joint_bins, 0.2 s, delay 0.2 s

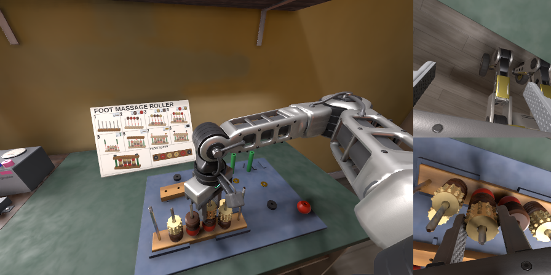R joints 96 51 -98 130 -90 85 63, 329 -166 854, 0 0 -100, -26 97 0, 38. L joints 111 74 -77 129 -64 111 -119, 289 281 1016, 0 0 -100, 0 -100 0, 110. Torso joints 318. Base. Camera 119 -43 1216, 76 -41 -51, -48 -88 0

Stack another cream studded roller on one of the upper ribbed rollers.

128 128 128 128 128 128 128 123 128 128 128 128 128 128 128 255 128 128 128 128
